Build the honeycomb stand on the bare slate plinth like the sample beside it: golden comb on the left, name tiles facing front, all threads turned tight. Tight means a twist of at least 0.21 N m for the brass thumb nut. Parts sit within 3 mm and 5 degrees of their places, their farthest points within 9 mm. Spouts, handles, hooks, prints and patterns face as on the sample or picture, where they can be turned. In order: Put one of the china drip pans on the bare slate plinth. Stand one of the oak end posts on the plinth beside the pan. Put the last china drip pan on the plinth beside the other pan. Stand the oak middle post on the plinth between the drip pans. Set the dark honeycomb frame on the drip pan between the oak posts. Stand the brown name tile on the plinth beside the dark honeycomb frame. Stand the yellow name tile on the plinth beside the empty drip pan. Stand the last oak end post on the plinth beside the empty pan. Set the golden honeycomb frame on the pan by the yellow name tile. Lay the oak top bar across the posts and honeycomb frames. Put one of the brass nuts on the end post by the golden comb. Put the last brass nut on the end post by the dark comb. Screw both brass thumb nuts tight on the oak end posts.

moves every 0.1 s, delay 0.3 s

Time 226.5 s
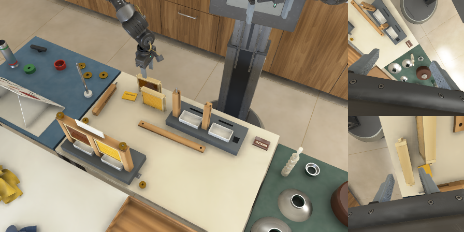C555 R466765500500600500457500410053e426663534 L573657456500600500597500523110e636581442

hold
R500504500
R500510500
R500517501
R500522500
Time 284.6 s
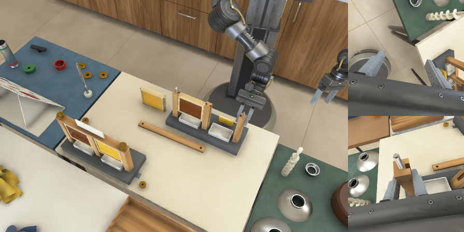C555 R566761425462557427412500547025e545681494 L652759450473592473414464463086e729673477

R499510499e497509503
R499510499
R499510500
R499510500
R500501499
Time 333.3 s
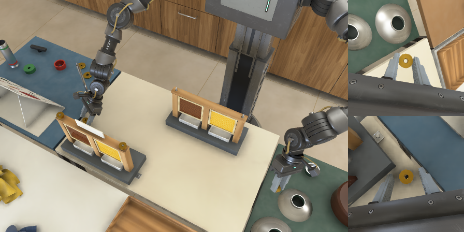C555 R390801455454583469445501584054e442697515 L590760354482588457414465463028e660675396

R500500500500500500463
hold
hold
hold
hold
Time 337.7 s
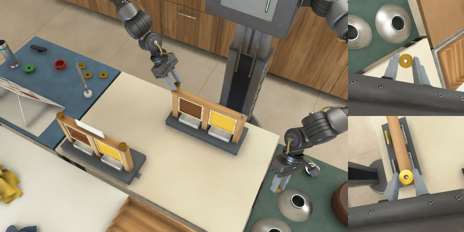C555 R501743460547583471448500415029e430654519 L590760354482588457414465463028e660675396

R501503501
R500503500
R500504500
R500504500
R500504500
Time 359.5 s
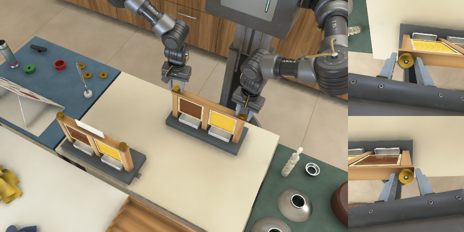C555 R500748461499600500400499507039e455643481 L566748426500600500407500538039e607649392

R500500500500441500500 L500500501500441500500
R500499500500442500500 L500500500500442499500
R500500500500440500500e497504502 L500500500500440500500
R500500500500440500500 L500500500500440500500
R500500501500442500500 L500500501500441500500e502502499
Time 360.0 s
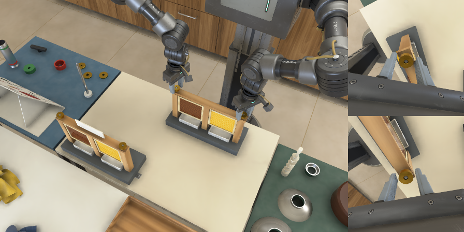C555 R500748461500600500448500415039e457640480 L567748426500600500424500435039e608651392

R500500500500441500500 L499500501500441500500
R501500500500441500500 L500500500500442500500
R500500500500445500461 L501500500500445500461e501502500
R500499500500465500500 L500500500500464500500
hold
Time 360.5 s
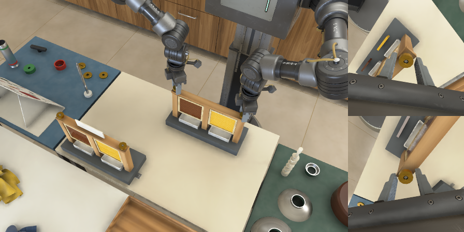C555 R500749461500600500552500415039e457640480 L566748426500600500523500403039e609653391

L500499500
R500499500500500500500 L501499500500500500500
hold
hold
hold
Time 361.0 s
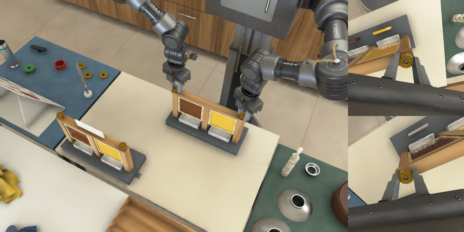C555 R500748461500600500576500435029e458639480 L567748426500600500552500415029e609653391

hold
hold
R500499501
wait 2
R500499501500522500500 L500499501500522500500
R500499501500545500500 L500499501500545500500
R500499500500554500500e499503500 L500499500500555500500
R500499500500555500500 L500499500500556500500
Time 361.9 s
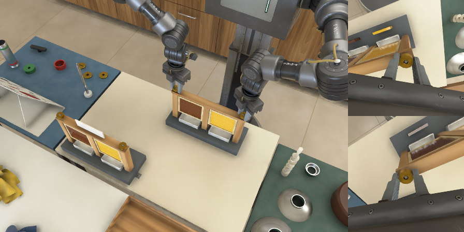C555 R500748461500600500573500432029e457639481 L567748426500600500549500413029e609653391

R501499501500555500500 L501499501500555500500e497493501
R501499501500555500500 L501499501500554500500
R501499501500555500500 L500499501500555500500
R500499500500555500500 L500499501500556500500
R500499500500555500500e497503502 L501499501500555500500e498495501
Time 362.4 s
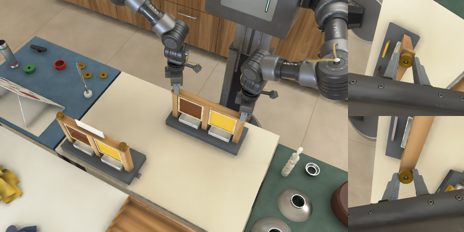C555 R500749461499600500483499401029e456642481 L567749426500600500454500411029e608651392

R501499501500554500500 L501499500500554500500
R501499501500555500500 L501499500500556500500
R501499500500555500500 L501499500500555500500
R501499500500554499500e497503502 L501499500500554500500e497493502
R501499500500555500500 L501499500500556500500
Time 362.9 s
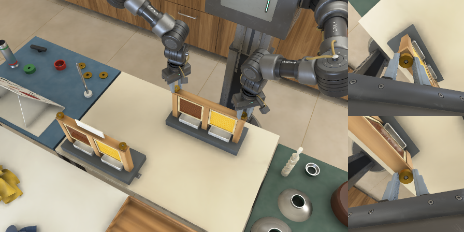C555 R500749461499600500407499462029e454646482 L566749426500600500400500493028e607650392

R501499501500555500500 L500499501500555500500
R501499501499556500500 L501499501500556500500
R500499500499554500500e498504502 L501499500500555500500
R500499500500554500500 L500499500500555500500
R500499500500555500500 L500499500500555500500e496493502
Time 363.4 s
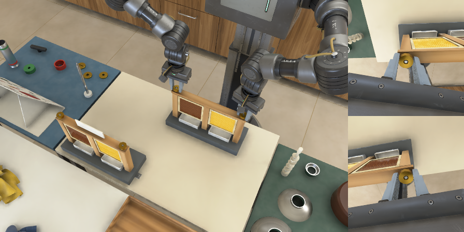C555 R500749461500600501419499558029e453649483 L567749426500600500441500581028e606648392

R501499500500555500500 L500499501500555500500
R501499500500554500500e499504501 L500499501500555500500
R500499500500555500500 L500499501500555500500
R500499500500555500500 L501499500500555500500
R501499501499555500500e498504502 L501499500500555500500e500495500
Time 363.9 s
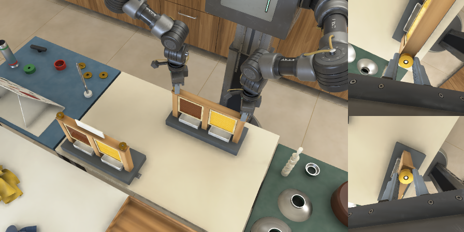C555 R500749461500600500506500600029e452651484 L567749426500600500538500593028e605646393

R501499501499555500500 L501499500500556500500
R500499500500555500500 L500499500500556500500
R500499500500555500500 L500499500500555500500e497494502
R500499500500551500500 L500499500500551500500
R500499500500533500500 L501499501500533499500
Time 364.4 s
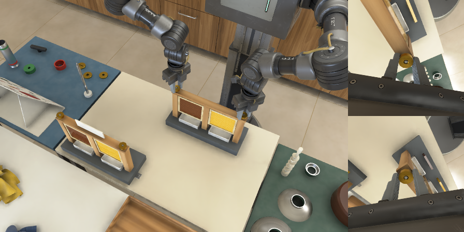C555 R500749461500600500588500548029e451654485 L567749426500600500599501516028e604644393

hold
L500499500500502500500
hold
hold
R501499501500500500510 L500499501500500500511
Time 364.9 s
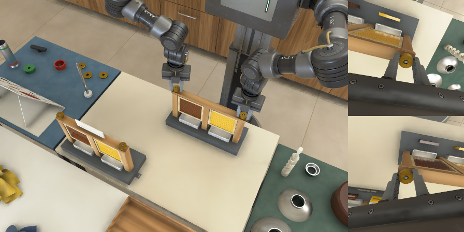C555 R500749461500600500600500491029e450656486 L567749426500600500591500458028e604643393

hold
hold
L501499500
R500499500500496500500e501496498 L501499500500496500500
R500500500500476500500e501494498 L500500500500475500500
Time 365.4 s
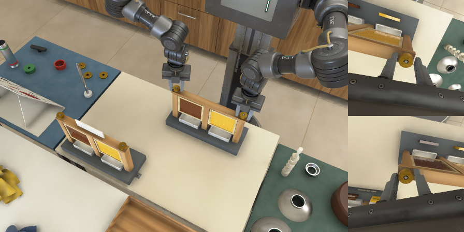C555 R500749461500600500600500491039e451656485 L566749426500600500591500458039e604643393

R500500500500454500500 L500500500500454500500
R500500500500443500500 L500500500500443500500
R500499500500441500500 L501500500500441500500e501504500
R500500501500442500500e500492499 L500500500500441500500
R500500501500442500500 L500500500500441500500
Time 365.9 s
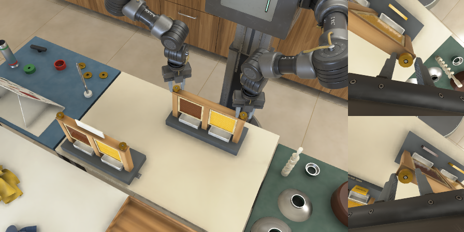C555 R500748461500600500589500545039e451654485 L567748426500600500599500513039e605644393

R500499500500441500500 L500500500500440500500
R500500500500441500500 L501500500500440500500
R500500500500441500500e503493498 L500499500500441500500e500501500
R500500500500442500500 L500500501500442499500
R500499500500442500500 L500500501500441499500
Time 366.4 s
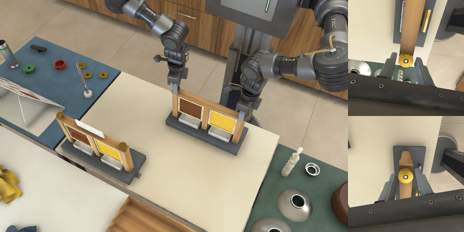C555 R500748461500600500501500600039e452651484 L567748426500600500533500594039e606646392

R500500500500441500500e502494498 L500500500500441500500
R500500500500440500500 L500500500500440500500
R500500500500441500500 L500500500500440500500e502502499
R500499500500441500500 L501500500500441500500
R500499500500441500500e504490497 L500499500499441500500
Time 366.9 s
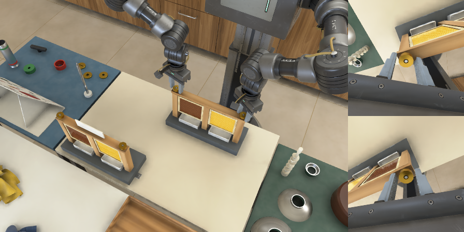C555 R500748461500600500412500548039e453648483 L567748426500600500432500573039e607648392

R500500501500442500500 L500500501500441500500
R500500500500442500500 L500500501500441500500
R500500500500442500500 L500500500500441500500e500501500
R500500500500441500500 L500500500500440500500
R500500500500441500500e502493499 L500500500500441500500
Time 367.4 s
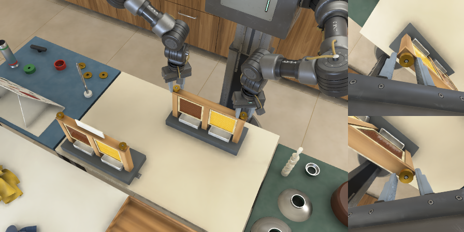C555 R500748461499600500416500445039e455644482 L567748426500600500404500473039e608651392

R500500500500440499500 L500500500500441500500
R500499500500441500500 L500499500500441499500
R500499500500441500500e505492497 L500500500500440500500e501502501
R500500501500441500500 L500500500500440500500
R500500500500445500461 L500500500500445500461
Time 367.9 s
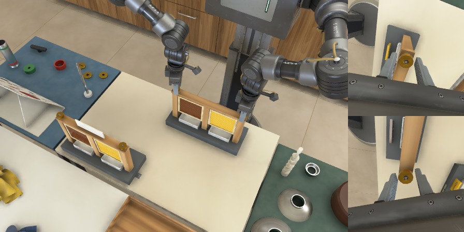C555 R500748461500600499510499401039e456642481 L567748426500600500480500402039e608652391

R500500500500465500500 L500500500500465500500
L500500500500487500500
hold
hold
hold
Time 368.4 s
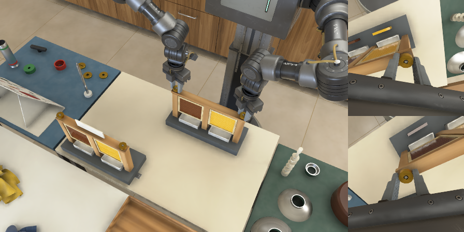C555 R500748461500600499575500434029e457639481 L567748426500600500552500415029e609654391

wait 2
R501501500
hold
L500501500
R500501500
hold
R500501500500503500500 L500501500500503500500
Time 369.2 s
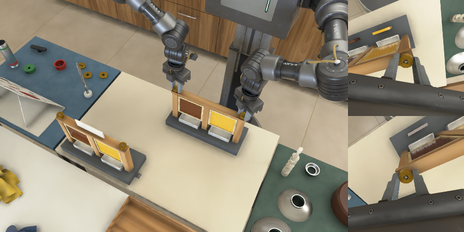C555 R500748461500600499575500434029e458639480 L567748426500600500552500415029e609654391

R500501500500522500500 L500501500500522500500
R500501500500543500500e499503500 L500501500500543500500e499495500
R500501500500552500500 L500501500501553500500
R500501500500555500500 L500501500500556500500
R500501500500555499500 L500501500500555500500
R500501500500555499500e497506502 L500500500500556500500e499495501
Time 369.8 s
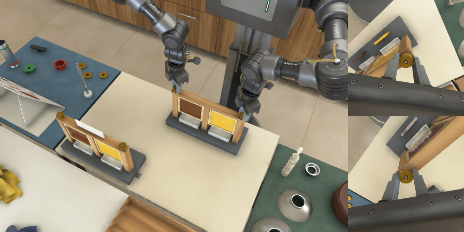C555 R500748461499600499533499405029e457640481 L567748426500600500503500400029e608652391

R500501500500555500500 L500500500500555500500
R500501500500555500500 L500501500500555500500
R500501500500555500500 L501501500500555500500e498497501
R500501500500556500500 L501501500500556499500
R500501500500555500500e498504501 L500501500500555499500
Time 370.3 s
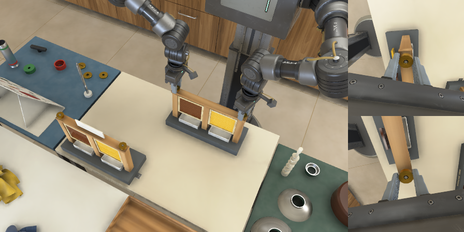C555 R500748461499600500438499422029e455644482 L567749426500600500417500444029e608651392

R500501500500555499500 L501501500500555499500
R501501500500554500500 L501501500500555500500e496495502
R501501500500554500500 L501501500500555500500
R501501500500555500500 L501501500500555499500
R500501500500555499500 L501501500500555499500
